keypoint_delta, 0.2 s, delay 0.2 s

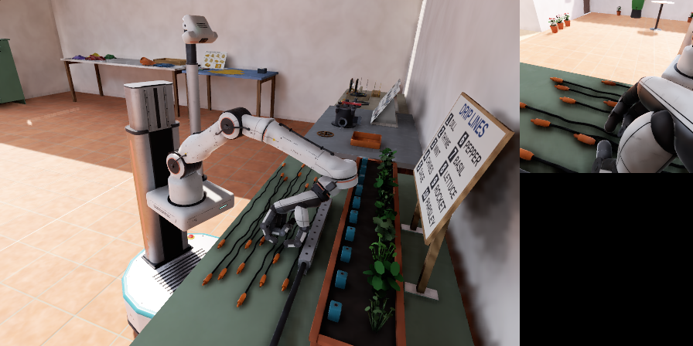R 82 598 747, -20 85 -49, -93 -1 36, 5, tips 24 48 155, 25 86 157, 9 62 105, -14 57 94, -30 56 85. Base. Camera 1420, 1 43 90, 100 -3 0

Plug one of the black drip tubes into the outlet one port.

R482509473520502500510502497t500500500i500500500m500500500r500500499l500500500 B500500500
